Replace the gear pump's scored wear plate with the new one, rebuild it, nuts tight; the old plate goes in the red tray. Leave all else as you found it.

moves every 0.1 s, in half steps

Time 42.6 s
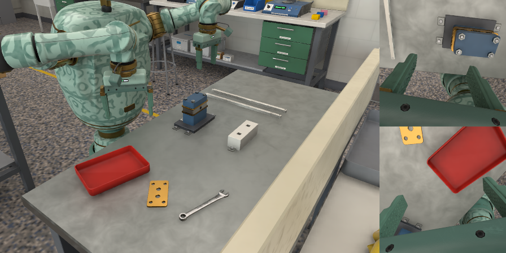C531 R457603447500600500401500485110e387552431 L518599539500600500426500433068e537553608

L494508497498590501460
L494510497500604500463
L492510497500610500500
L491510496498610501500e509546482
L491510496498610501500
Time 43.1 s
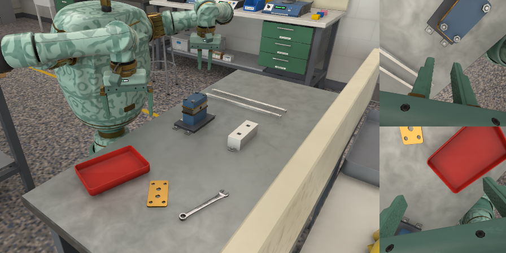C531 R457603447500600500401500485110e387552431 L517601537500600500403500525025e540563605

L492512497500610500500
L492512497500610500500
L491510496500610500500e502522487
L492510497500610500500e501516488
L492510497501610502500e501510493
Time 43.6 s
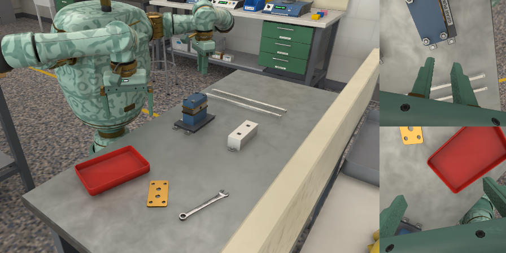C531 R457603447500600500401500485110e387552431 L515604537500600500472500596025e541571601

L494510497499612503500e500508496
L493510495498612501500e500506496
L491512496498610501500e500510491
L492510497500610500500e501512493
L492510497498610501500e500510496
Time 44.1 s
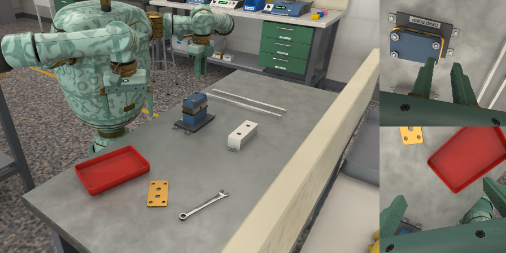C531 R457603447500600500401500485110e387552431 L513607535500600501569499573025e541573599

L492510497498610501500e500510496
L492510497498612501500e500514491
L493510495498612501500e500514491
L493512495500610500500e500510491
L492510497500610500500e499512494
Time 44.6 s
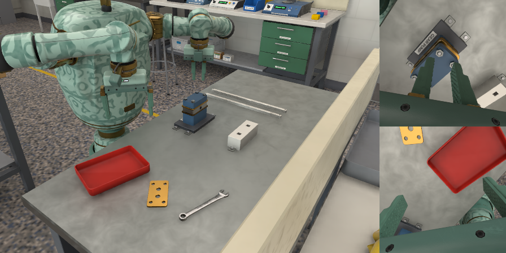C531 R457603447500600500401500485110e387552431 L511611534500600501598500478025e541576597

L492510497498612501500e498518492
L492510497498610501500
L494510497500600500500
L494508497500586500500
L495504498500554500500
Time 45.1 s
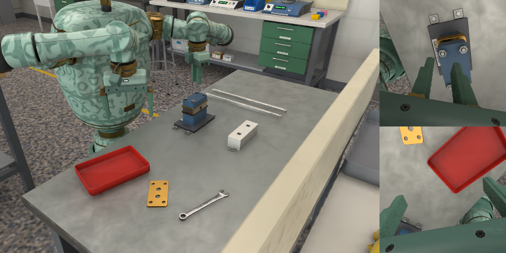C531 R457603447500600500401500485110e387552431 L509613533501600500543500410025e540584594

L497502499500520500500
hold
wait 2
L499498503500500500500
L499496503
L499492503
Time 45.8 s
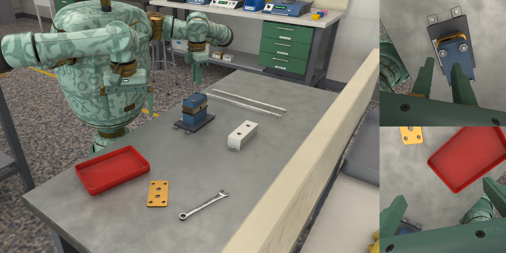C531 R457603447500600500401500485110e387552431 L509613533501600500539500408025e540584593

L499500503
L499520503499500498500
L499536503
L499536503
L499530503499500498500
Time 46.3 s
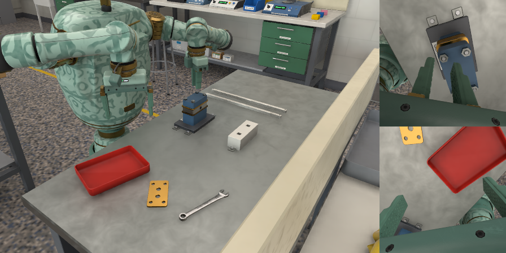C531 R457603447500600500401500485110e387552431 L509619534501600500539499408025e539589595

L501528502
L500522500
L498510501
L498502501
hold
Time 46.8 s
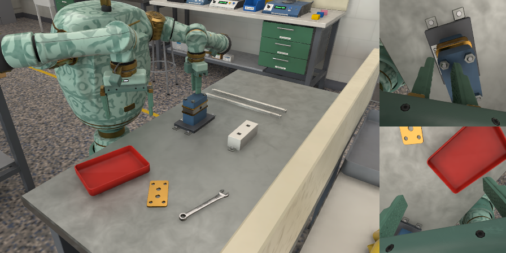C531 R457603447500600500401500485110e387552431 L509624534502600499539499408025e538593595

hold
hold
hold
L502498499
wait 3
L500500500500500500475
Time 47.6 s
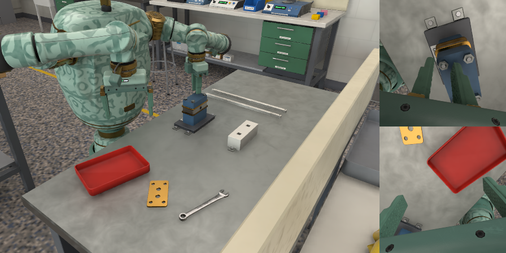C531 R457603447500600500401500485110e387552431 L509623534502600499539499408025e538593595

hold
hold
hold
L498500501498484501500
L500502500498440501500e503492505
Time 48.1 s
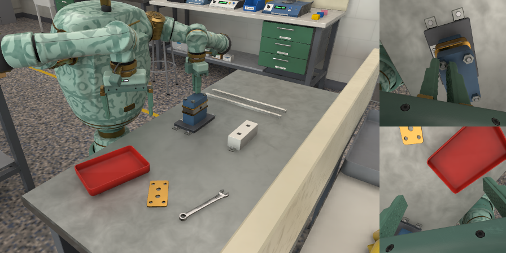C531 R457603447500600500401500485110e387552431 L509624533502600499543498410012e538593596

L501504502501420502500
L501504502501450502500
L501504502500484500500
hold
hold
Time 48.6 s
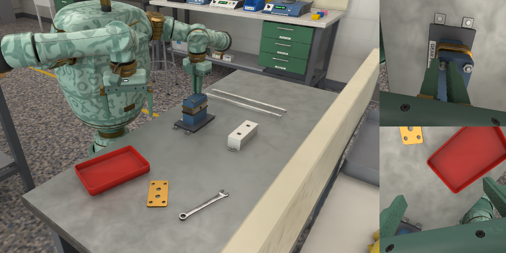C531 R457603447500600500401500485110e387552431 L510624533501600499573499432012e539591596

L501504502502452499500
L501504502500404500500
L501502502500386500500
L501502502500384500500e504468503
L499502503501384502500
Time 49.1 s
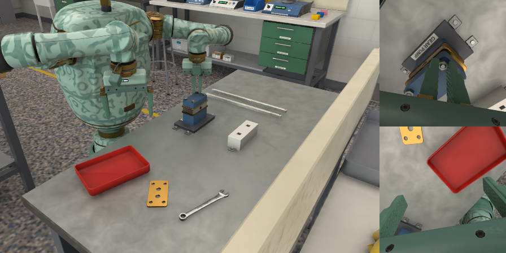C531 R457603447500600500401500485110e387552431 L510624533501600499600499503012e540584598

L499502503501384502500
L499502503502384499500
L498502501502384499500
L496502502501384502500
L496502502501384502500
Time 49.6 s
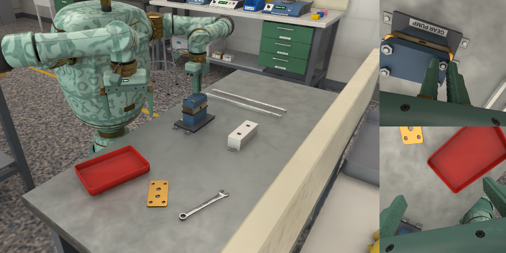C531 R457603447500600500401500485110e387552431 L510624533501600499544500590012e541574599

L496502502500386500500
L496502500500386500500
L496502500500384500500e499476503
L497502499499384503500
L496502497499384503500
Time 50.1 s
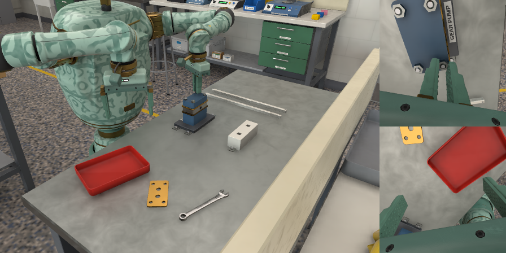C531 R457603447500600500401500485110e387552431 L510624534501600499442501581012e540566599

L496502497500384500500
L496502497500384500500
L496502497498384501500
L498502496498386501500
L498502496498384501500
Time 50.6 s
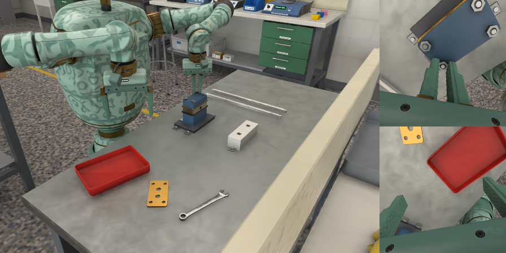C531 R457603447500600500401500485110e387552431 L510624534501600499401501487012e539557599

L498502496500384500500
L498502496500386500500
L498502496498384501500
L501500497497384499500
L501500497499384498500
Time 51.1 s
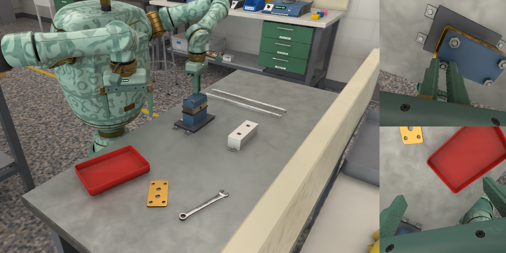C531 R457603447500600500401500485110e387552431 L510624533501600499465499406012e536548597

L501500497500384500500
L501500497498384501500
L499500498499392498500
L499500498499432498500
hold
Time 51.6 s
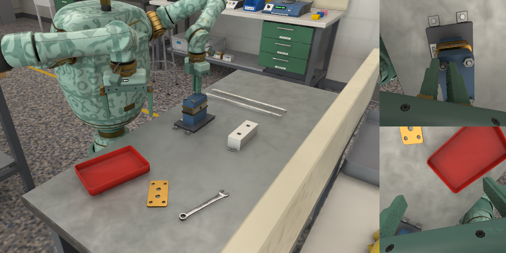C531 R457603447500600500401500485110e387552431 L510623533501600499555499417012e532539595

hold
hold
L500502500500502500513
L502502499501512502500
L500502500501554502500
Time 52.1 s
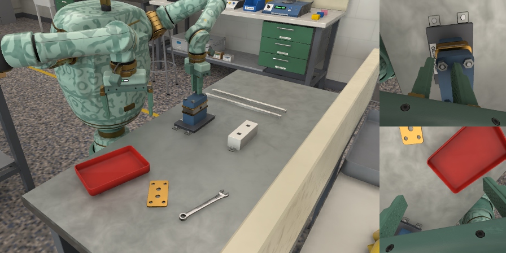C531 R457603447500600500401500485110e387552431 L510624533501600500554499416025e533539595

L499500503500596500500
L501500502498616501500
L500500500498618501500
L500500500500620500500
L498500501500620500500
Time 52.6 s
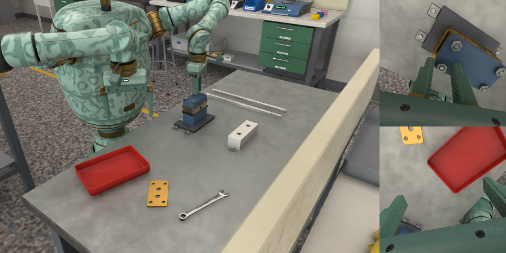C531 R457603447500600500401500485110e387552431 L510624533500600499456499410025e537549598

L498500501500618500500
L498500501500620500500
L498498501500620500500
L500498500500620500500
L500500500500618500500
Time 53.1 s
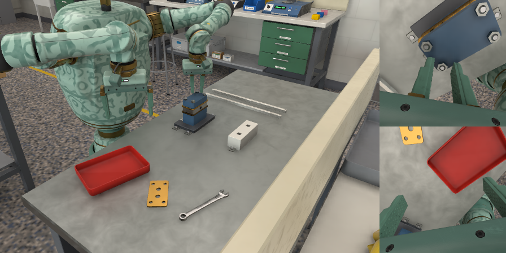C531 R457603447500600500401500485110e387552431 L510624533500600500400500500025e539558599

L498500501498618501500
L498500501498620501500
L498500501499620498500
L500500500499620498500
L500498500500618500500
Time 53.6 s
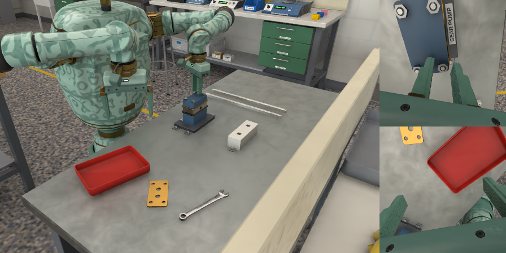C531 R457603447500600500401500485110e387552431 L510624533500600499457501590025e540567599

L499498503500618500500e503538501
L498500501500620500500
L498500501500620500500
L500500500500620500500
L500500500500618500500
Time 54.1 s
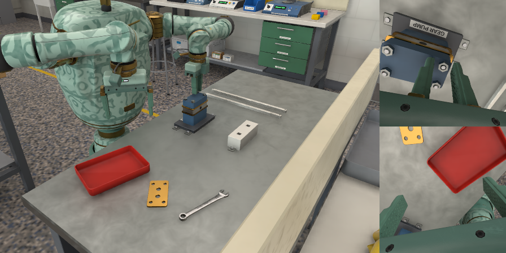C531 R457603447500600500401500485110e387552431 L510624533500600500562500578025e541576598

L500500500499618498500
L498500501500620500500
L498500501500620500500e495542496
L500498500500618500500
L498500501500620500500
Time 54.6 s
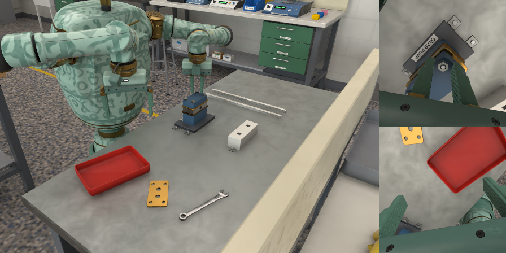C531 R457603447500600500401500485110e387552431 L510624533501600500598499479025e540586597

L498500501500620500500
L500500500500610500475
L500500500500568500500
L500500500500524500500
L500500500500504500500
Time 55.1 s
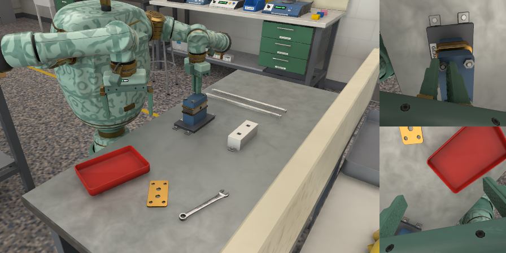C531 R457603447500600500401500485110e387552431 L510624533501600499556499417012e538592596

L500500500500492500500
L500500500500450500500e504490503
L500500500500404500500
L500500500500382500500
L500498500500380500500
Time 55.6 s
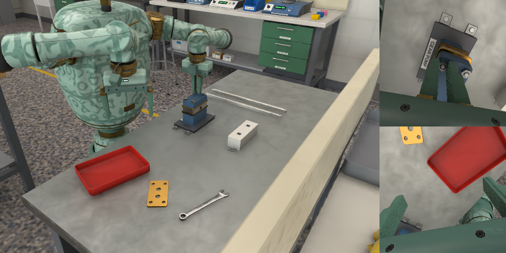C531 R457603447500600500401500485110e387552431 L510624533500600499593499462012e540587597

L498498501500382500500e505466506
L498498501500380500500
L498498501500380500500
L498498501500380500500
L498498501500380500500
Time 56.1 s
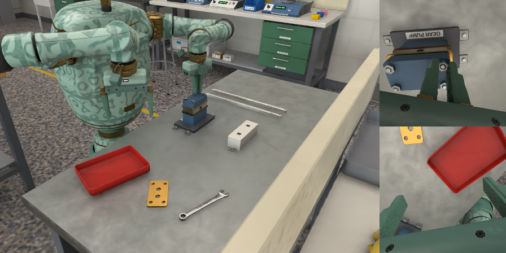C531 R457603447500600500401500485110e387552431 L510624533501600499574500567012e541577599

L496500502501382502500
L496500502501382502500
L496500500501380502500
L496500500501380502500
L497500499500380500500
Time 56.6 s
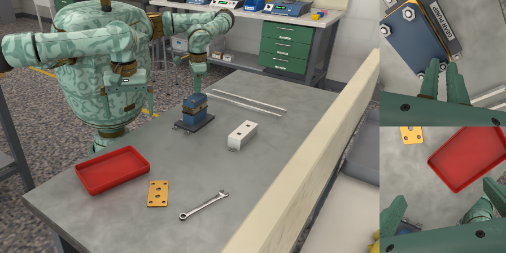C531 R457603447500600500401500485110e387552431 L510624533500600499472501596012e540567599

L497500499500380500500
L496500497500380500500e497474499
L496500497500382500500
L498500496500382500500
L498500496498380501500
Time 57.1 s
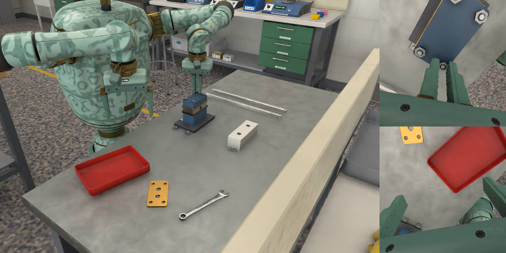C531 R457603447500600500401500485110e387552431 L510624534501600500401501517012e539559599

L498500496498380501500
L499500498500380500500
L501500497500380500500
L501500497500380500500
L501500497500380500500
